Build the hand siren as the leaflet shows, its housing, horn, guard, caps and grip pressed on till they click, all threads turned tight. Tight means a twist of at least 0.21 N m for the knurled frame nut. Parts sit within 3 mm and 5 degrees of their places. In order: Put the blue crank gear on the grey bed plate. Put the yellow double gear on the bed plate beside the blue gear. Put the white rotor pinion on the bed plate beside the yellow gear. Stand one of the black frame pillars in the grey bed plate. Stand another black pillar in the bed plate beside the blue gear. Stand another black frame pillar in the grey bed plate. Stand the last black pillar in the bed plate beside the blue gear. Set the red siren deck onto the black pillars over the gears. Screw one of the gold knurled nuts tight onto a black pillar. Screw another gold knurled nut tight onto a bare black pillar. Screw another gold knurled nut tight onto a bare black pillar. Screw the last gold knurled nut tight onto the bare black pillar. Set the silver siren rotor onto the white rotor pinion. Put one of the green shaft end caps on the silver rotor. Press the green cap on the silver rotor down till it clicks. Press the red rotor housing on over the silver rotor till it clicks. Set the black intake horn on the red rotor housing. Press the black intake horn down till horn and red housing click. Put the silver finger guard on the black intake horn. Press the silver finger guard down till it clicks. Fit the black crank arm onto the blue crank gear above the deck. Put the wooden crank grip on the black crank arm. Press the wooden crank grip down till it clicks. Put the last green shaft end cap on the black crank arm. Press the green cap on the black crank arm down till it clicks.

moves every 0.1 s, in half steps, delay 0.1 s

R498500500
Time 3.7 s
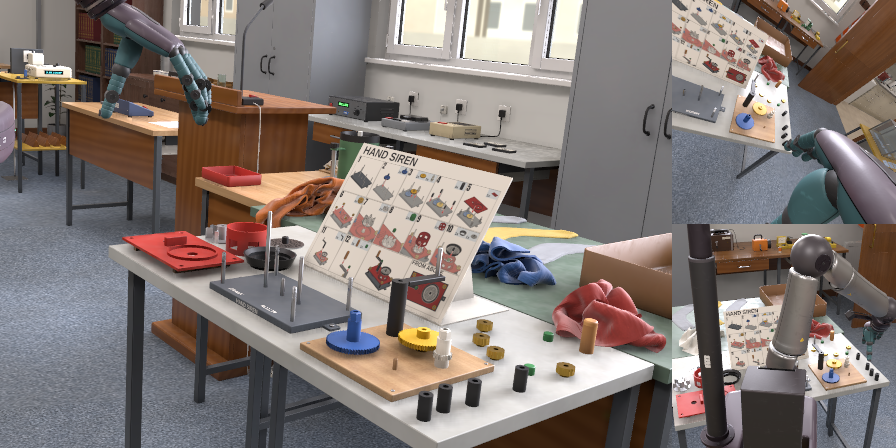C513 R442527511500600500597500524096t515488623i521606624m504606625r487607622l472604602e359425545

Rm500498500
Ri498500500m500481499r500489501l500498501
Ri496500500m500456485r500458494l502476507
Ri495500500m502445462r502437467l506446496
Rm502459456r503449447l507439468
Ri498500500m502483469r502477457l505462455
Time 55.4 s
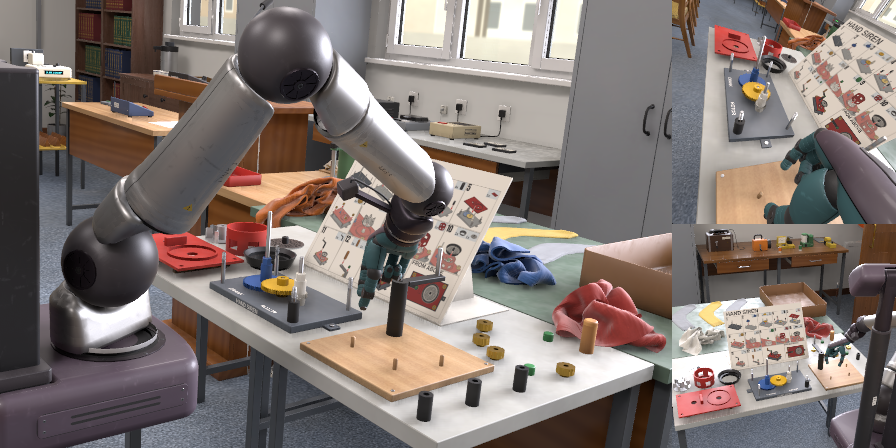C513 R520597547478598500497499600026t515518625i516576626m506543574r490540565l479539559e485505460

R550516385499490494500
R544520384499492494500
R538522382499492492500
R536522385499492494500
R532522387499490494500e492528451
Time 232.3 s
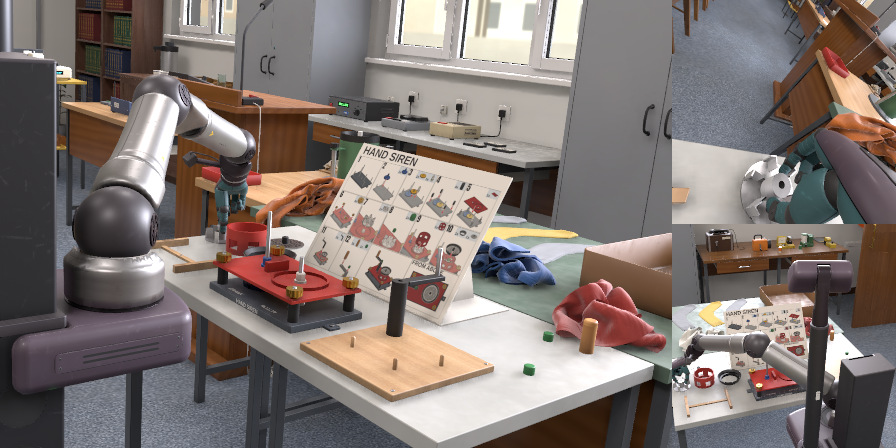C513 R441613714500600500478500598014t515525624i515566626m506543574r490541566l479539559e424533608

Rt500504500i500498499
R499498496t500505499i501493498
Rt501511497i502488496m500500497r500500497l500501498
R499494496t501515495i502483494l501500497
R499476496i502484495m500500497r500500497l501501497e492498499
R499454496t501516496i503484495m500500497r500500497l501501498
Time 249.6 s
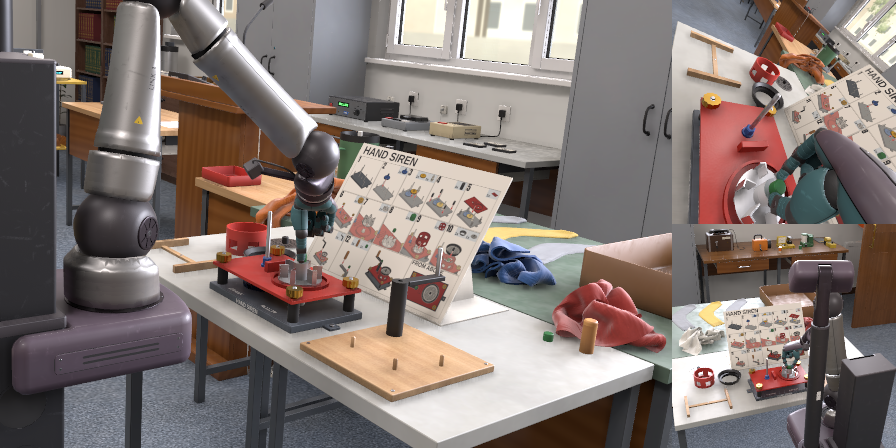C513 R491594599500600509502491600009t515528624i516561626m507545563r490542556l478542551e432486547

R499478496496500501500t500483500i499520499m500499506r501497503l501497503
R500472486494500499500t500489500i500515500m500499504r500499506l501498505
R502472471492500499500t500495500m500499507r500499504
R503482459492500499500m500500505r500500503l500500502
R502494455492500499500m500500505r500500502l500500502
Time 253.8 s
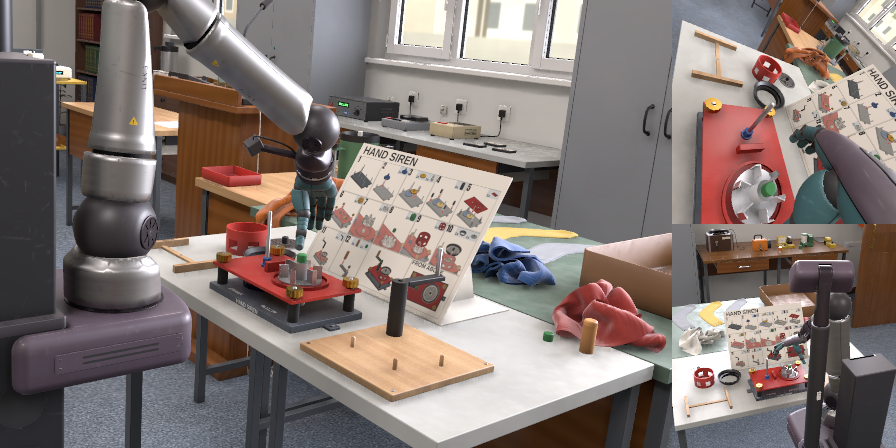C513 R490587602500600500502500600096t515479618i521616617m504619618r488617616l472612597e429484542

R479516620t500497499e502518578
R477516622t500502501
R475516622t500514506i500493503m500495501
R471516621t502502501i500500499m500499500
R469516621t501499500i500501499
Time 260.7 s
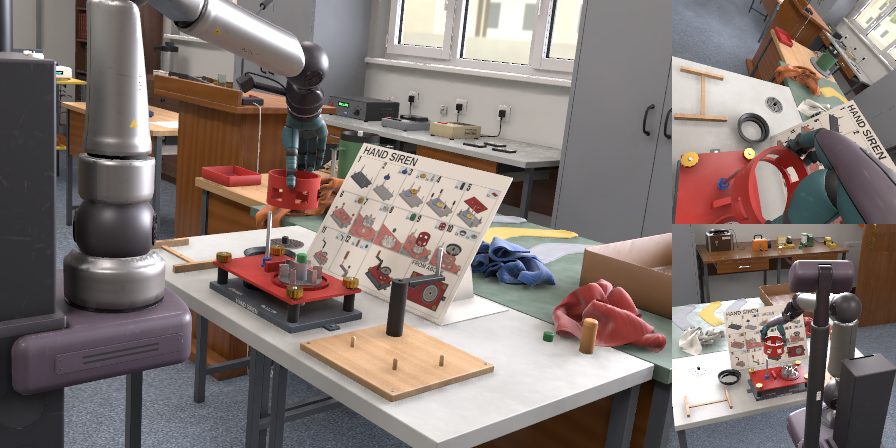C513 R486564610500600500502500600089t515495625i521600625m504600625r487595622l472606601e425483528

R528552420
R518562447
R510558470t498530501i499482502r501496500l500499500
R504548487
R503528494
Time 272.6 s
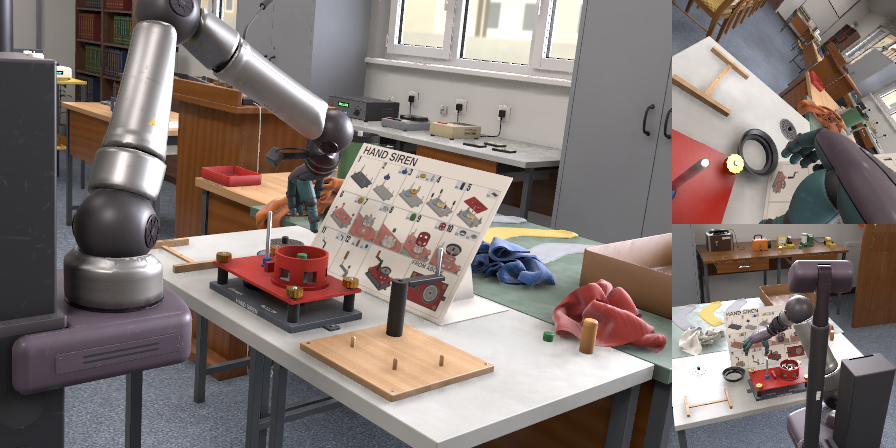C513 R490588639511598518457488590073t515503625i521591626m504590625r488594622l473589609e433495572

Rt500504500i500496500m500495500r500495500l500497500
Rt500504500i500495500m500495500r500495500l499497500
Rt500504500m500495500r500495500l499497500
Rt500504500i500496500m500495500r500495500l500497500
R499498496t500504500i500495500m500495500r500495500l500497500
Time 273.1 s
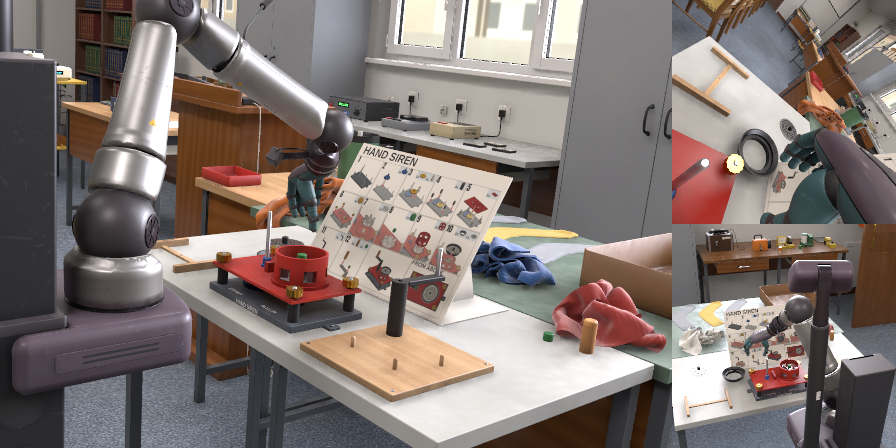C513 R490588640511598518457488590059t515509624i521584625m504583625r488586621l472583610e433495572

Rt500504500i500495500m500495500r500495500l500497500
Rt500504500i500495500m499495500r500495500l500497500
Rt500504500i500495500m499495500r500495500l500497500
Rt500504500i500495500m500495500r500495500l500497500
Rt500504500i500495500m500495500r500495500l500497500
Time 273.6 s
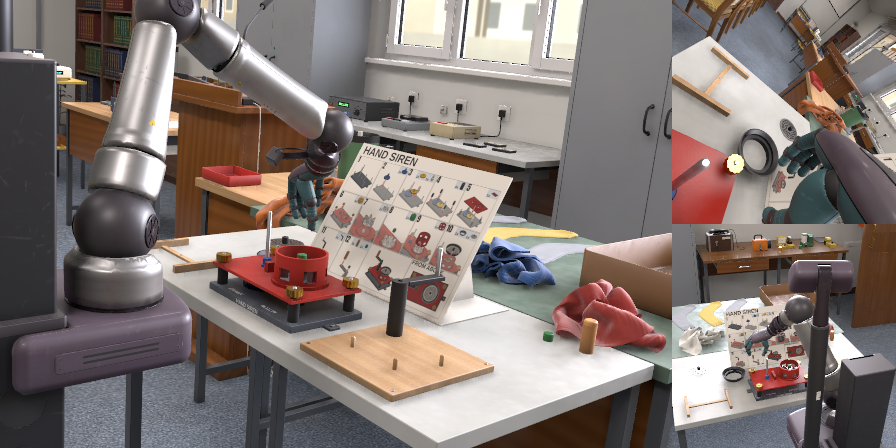C513 R490588639511598518457488590046t515515624i521577626m504575626r488578621l472578610e433495572

Rt500504500i500495500m500495500r500495500l500497500
Rt500504500i500495500m500495500r500495500l500496500
Rt500505500i500495500m500494500r500495500
Rt500505500i500495500m500494500r499495500l500496500
Rt500505500i500495500m500494500r499495500l500496500
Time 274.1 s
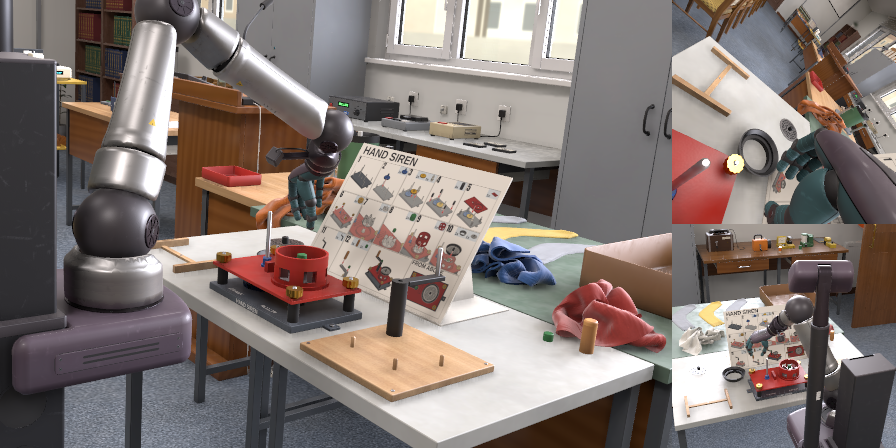C513 R490588639511598518457488590031t515521625i521569626m504566626r488570622l472573610e433495572

Rt500505500i500494500m500494500r500495500l500495500
Rt500505500i500494500m500494500r500495500l500494500
Rt500505500i500494500m500494500r500495500l500494500
Rt500505500i500494500m500494500r500495500l501494500
Rt500505500i500494500m500494500r500495500l501493500
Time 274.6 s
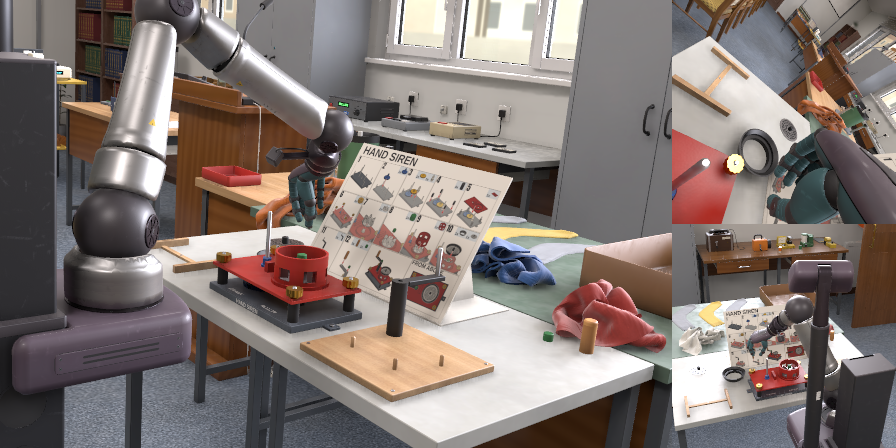C513 R490588639511598518457488590015t515528625i521560626m504557626r487563622l472565610e433495572

Rt500505500i500494500m500494500r500495500l500494500
Rt500505500i500494500r500495500l500494499
Rt500506500i500495500r500495500l500494499
R500498500t500498500i500504500m500511500r500505500l500503500
R495496507t500485499i500519499m500524500r500518500l500516501
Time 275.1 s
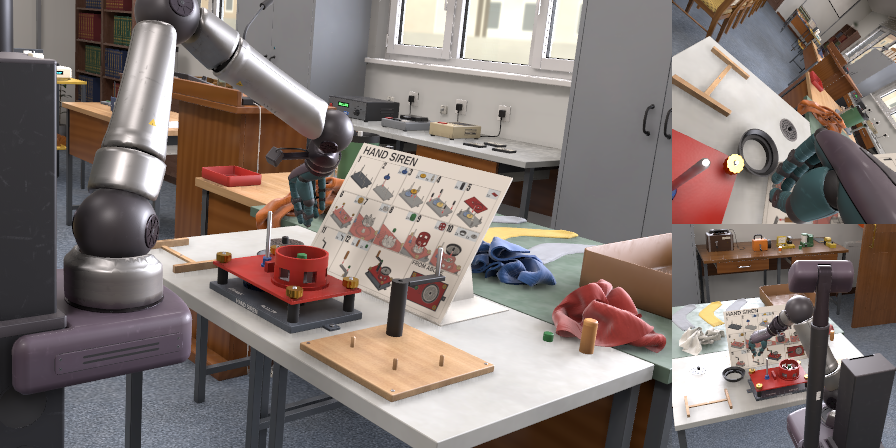C513 R490588639511598518457488590000t515536625i521552626m504551626r487555622l472555609e433495572

R490500515t500472500i500530500m500528500r500525500l501524502
R483514528500498500500t500465500i500539500m500534500r501530501l499535497
R479534541t500464498i500539497m500535499r500538498l499529494
R473554556500494500500t500468492i500536490m500534493r500538492l498532484
R468566563500494500500t498477491m500523493l501521487
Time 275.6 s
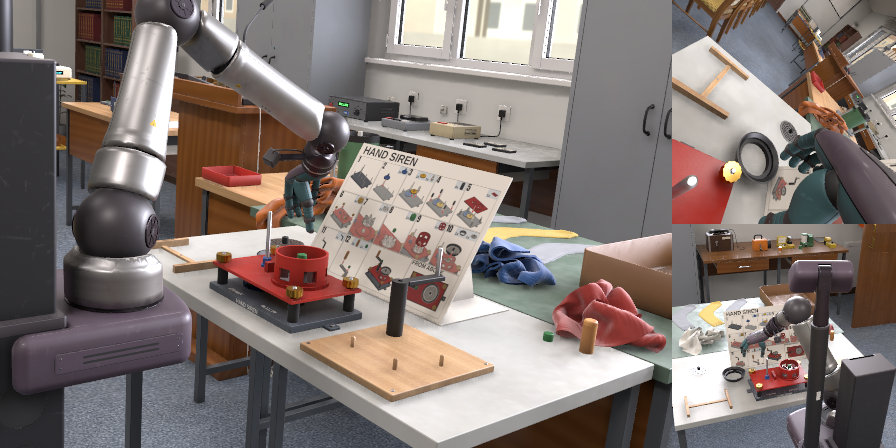C513 R488591645511598518456488589093t515493624i521602625m504600626r487601622l471596607e433498576

R466568567502492500500t498488493m500513493e504544560
R466566565502494500500t500495497
R469558558500494500500l500503497
R472550550500494500500
R480538537
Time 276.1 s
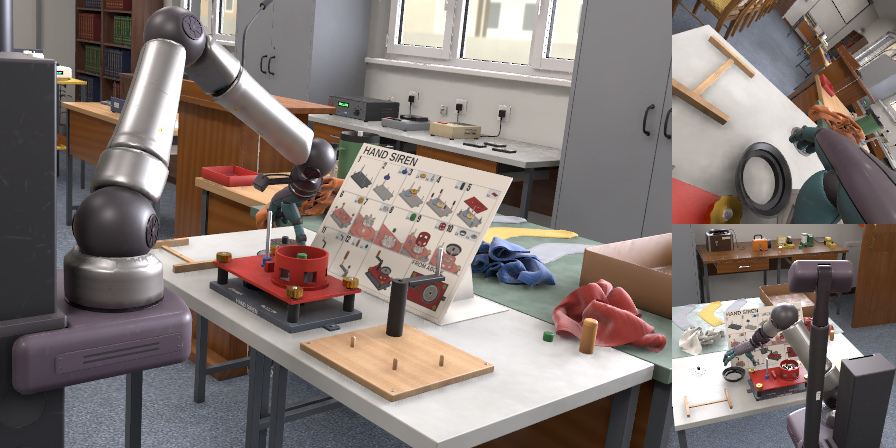C513 R480605660510598518452488587096t515476616i521618617m504618618r487619614l472614595e434507588

R487530526
R494518513
hold
hold
hold
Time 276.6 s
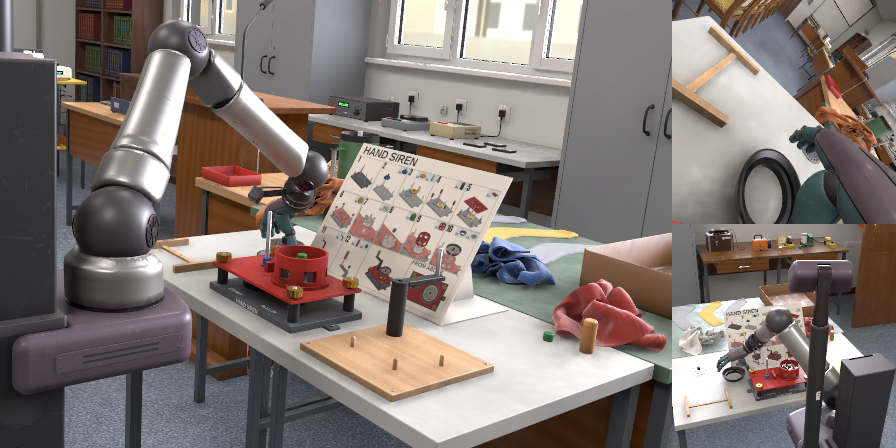C513 R478611664509598519450488586096t515476616i521618617m504618618r487619614l473613596e434510591

R500512498t500502501i500495503m500497503r500495503l499492506
R502526498t500505503l499489508
R501534496i500495503m500496503r500495503
R501530496502502500500i500495503m500495503r500495503l500495503e504518516
R499520496t500502501m500495503r500496503l501497502
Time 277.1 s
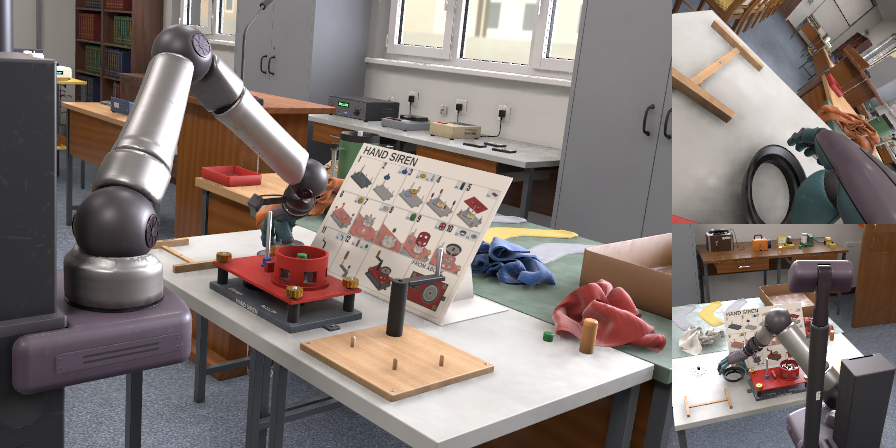C513 R478616664509598519451488586096t515481619i521612620m504613621r487613618l472602604e435512593

R498512498t500502501i500496503m500495503r500496503l501497502
R500504498500500500500t500505503i500495503m500495503r500495502l500497502
Ri500493503m500495502r500494501l500497502
Rt500501500i500498501m500495501r500494501l500496502
Rt501507502i500494502m500499500r500495500l500503498
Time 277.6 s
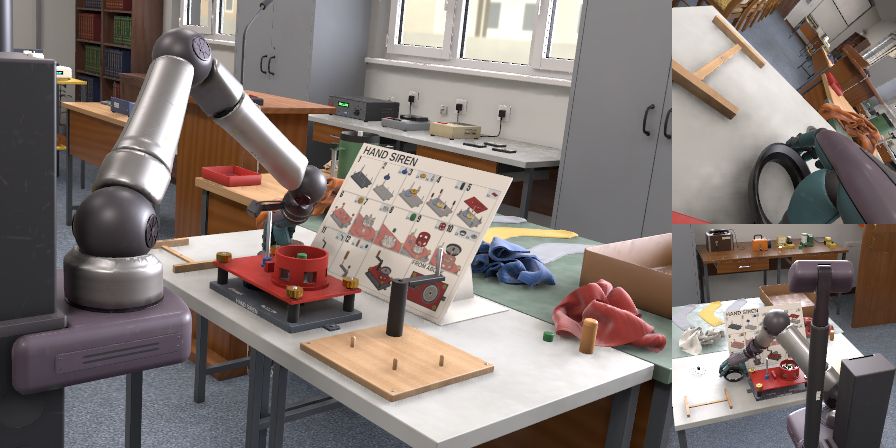C513 R478617664509598519451488586096t515480620i521610623m504607625r487605621l472596607e435513594

Rt501514504i500492503m500498500r500498501
Rt500518505i500490504m500497501r500498501
Rt499516504i500489504m501496501r501497501
Rt499513503i499488504m501494501
hold
hold
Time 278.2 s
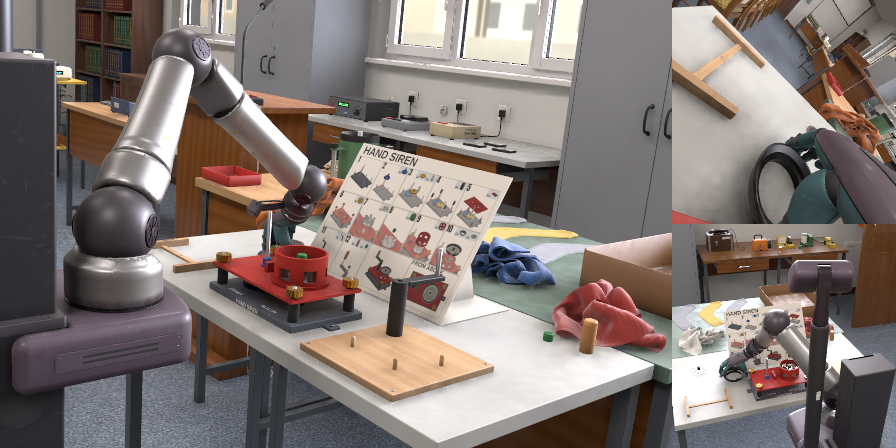C513 R478617664509598519451488586096t515487622i522610623m504608625r487606621l473597606e435513594

R500494498
R499486496
R499468496
R501452494
R504432487t498511503r501495501
R509418479
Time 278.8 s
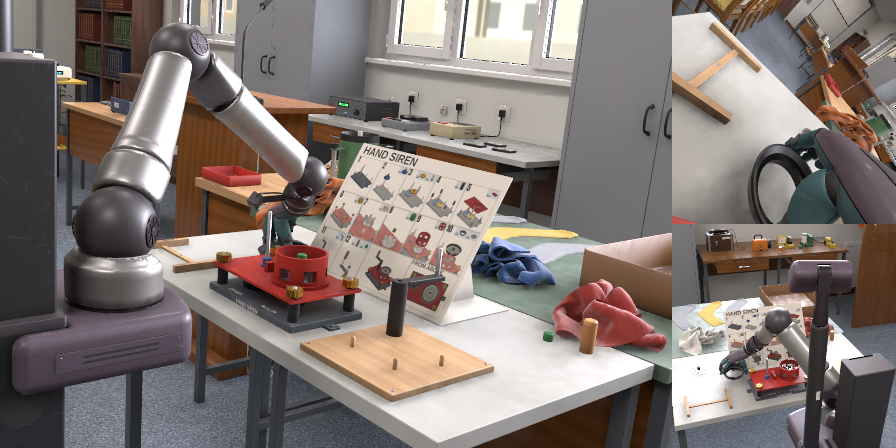C513 R479610664509598519451488586096t516486622i522609623m504608625r487606621l473598606e434509590

R517408462e486456453
R525404442500504500500e485452445
R533410425500506500500e488452439
R537420411500510500500e494452434
R540432402500510500500e498456434
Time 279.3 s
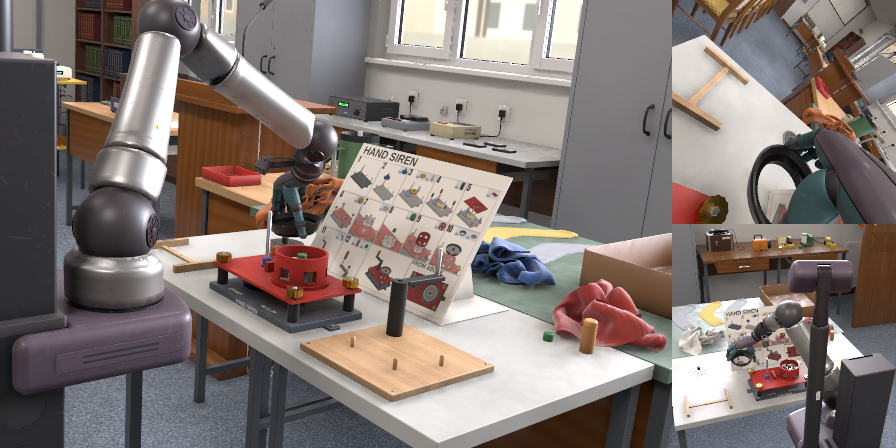C513 R484591652510598519454487588096t515484621i522608623m504607625r487606621l473598606e432499578

R541440394500512500500e497458432
R534450389500510500500t498514503i498490503r502495501e495462430
R528462384500510500500
R517478379498510500500
R509492376498512500500
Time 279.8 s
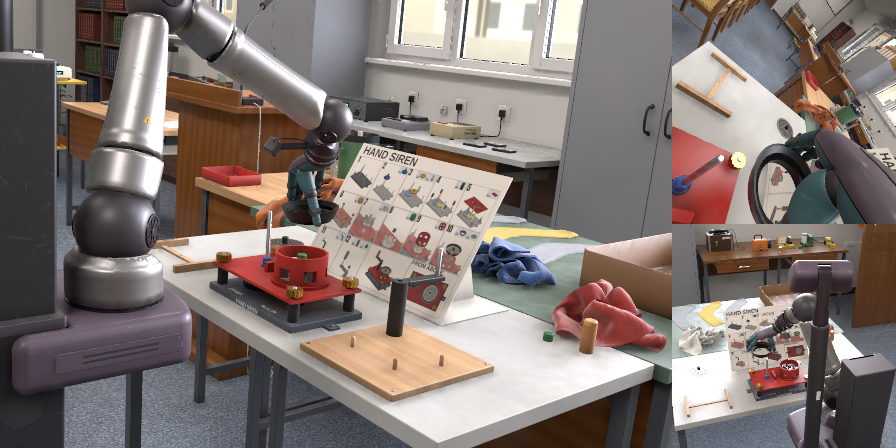C513 R491581628512598519461487591096t515487622i522610623m504609625r487606621l473598606e431490562

R497508377498510502500t497510502i497488504m501492501r502493502
R491518382500508500500
R489522395500506500500
R489520411
R491518433
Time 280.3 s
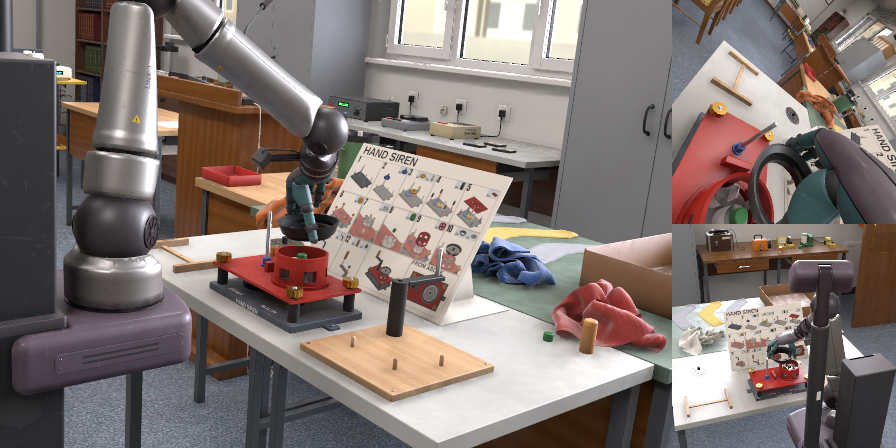C513 R490584604513598518467487593096t515486622i521610623m504609625r488607621l473598606e429485547

R494516452
R497512474
hold
hold
hold
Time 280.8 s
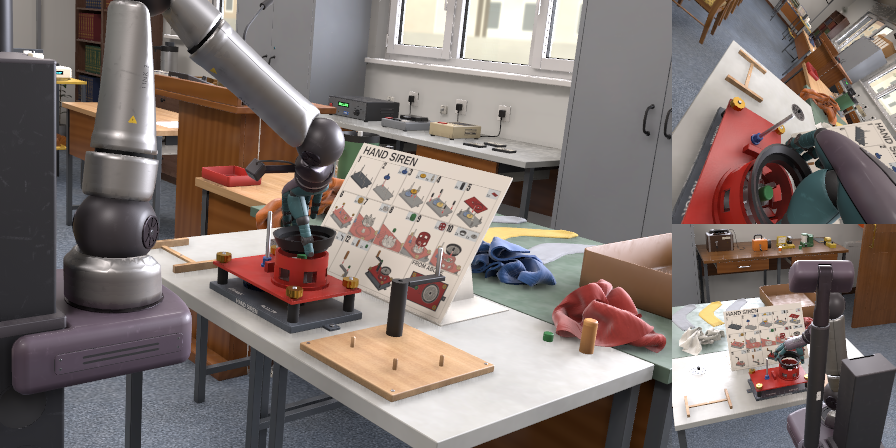C513 R489587598513598518467488594096t515486622i521610623m504609625r488607621l473598605e430485545

Rt496509502
R500498498500500502500
R499498496505500507500
R499498496512500513500e514508532
R499498494516498516500
R499498494518498516500
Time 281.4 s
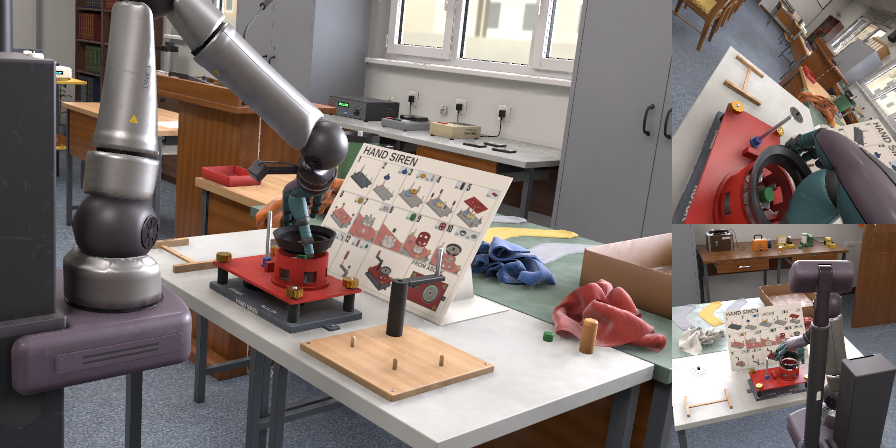C513 R489587597507597523468481593096t514484621i521608623m504607625r488606621l473599605e431486549

R499504496512500513500t499511502i498490503m501494500
R498510496507500507500
R499510494
R501506490
R503502490
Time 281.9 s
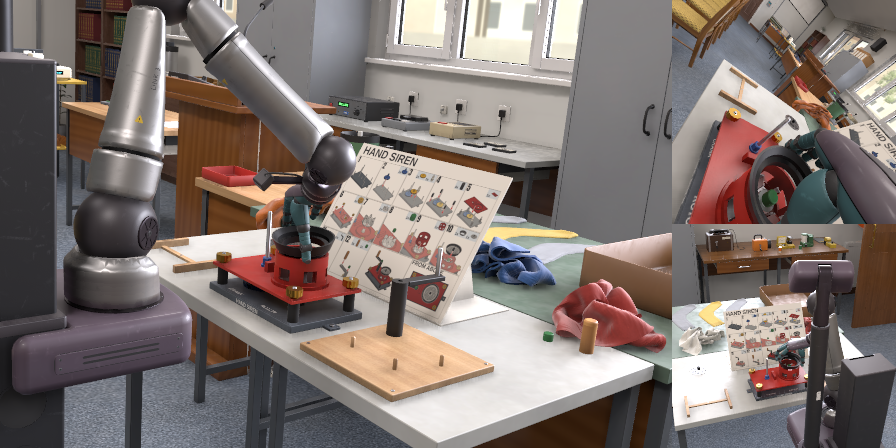C513 R489588597501596528469474591096t515487622i521607623m504608625r488606621l472599605e435488554

R503500490
R501502492498500498500m500492501r502493502
R501502494496500499500
R501504496490502497500
R502506500485502496500
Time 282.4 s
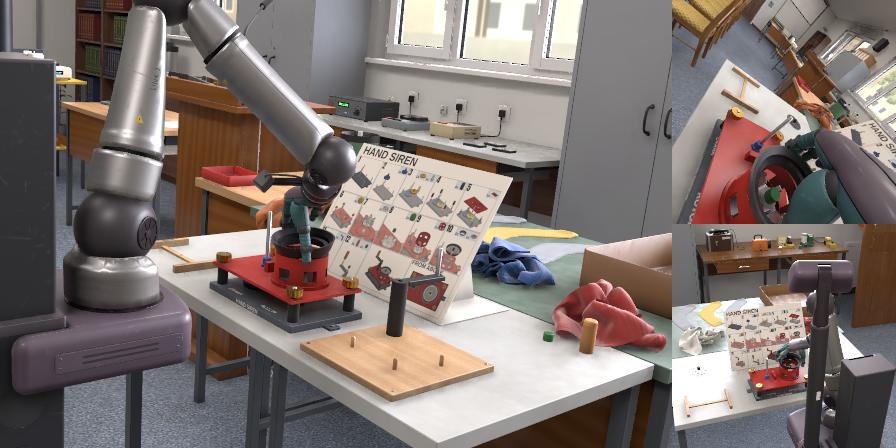C513 R489589596501597526468476591096t515488622i521608623m504609625r488607621l472599605e435488554

R500508502481502492500
R501508504481502492500
Rt499507502m500491501
R502504500492502497500t500504501i498492503r499503499
Rt501501500i499495502m501492501r498505499
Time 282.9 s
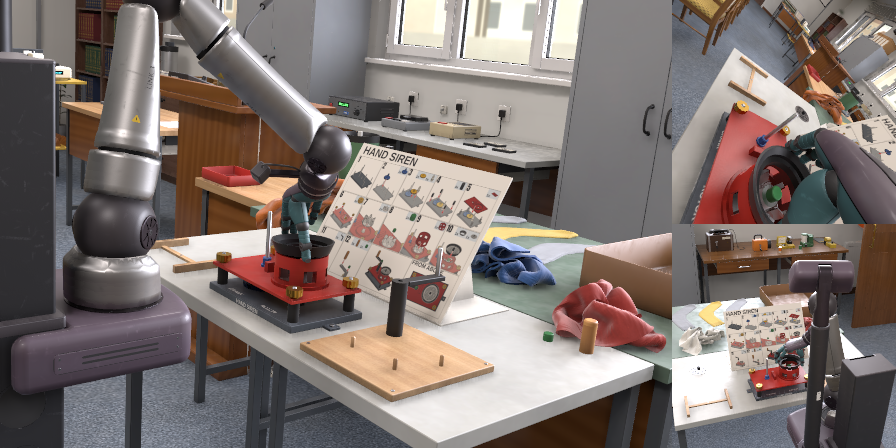C513 R488589597505598517467486593096t515488622i521607624m504609624r489602623l472599605e432487552

hold
hold
R501500496t499502501m501493502r500499500
R501494496t498503501i499494502
R501486496t498505501i499493502m500492502
R501482496t498507501r500499500
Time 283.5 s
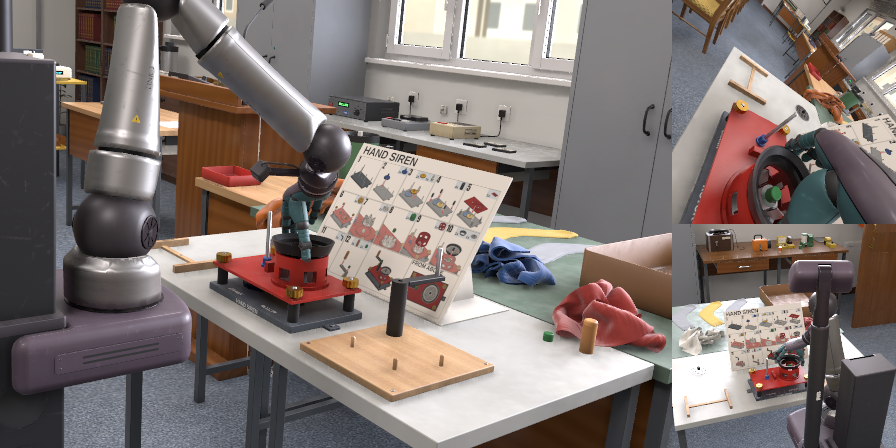C513 R489589597505599516468487594096t515487622i521607624m504608625r487605622l472600605e431486550

hold
R500492498t500508503i501493502m500493500l500498501
Rt501511503i501491501m500494499l500494503
Rt501511503i501491501m500495499r500499500
Rt500512502m500497500
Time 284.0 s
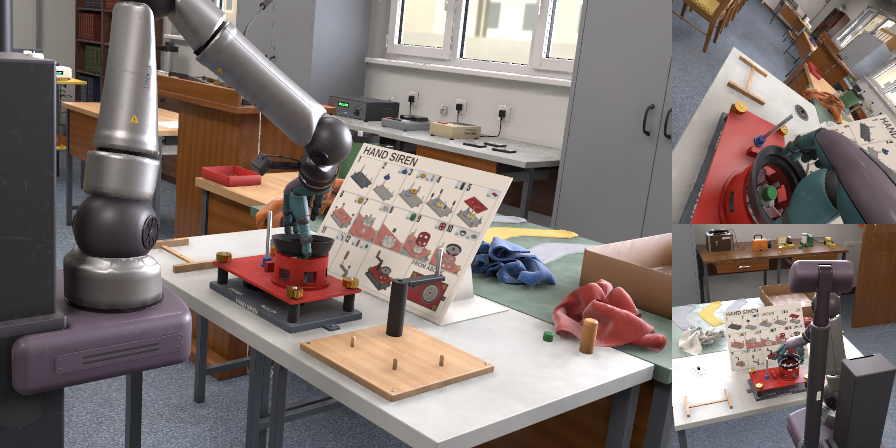C513 R489587596506599515468488594085t515495625i521594627m504596625r487604622l472595607e430486548

Rt500513502i500497500m500497500l500498501
Rt500514502i500497500r500499500
R500500500500500500500t500514502i500497500m500498500
Rt499514501i500497500r500499500
Rt499513501r500499500
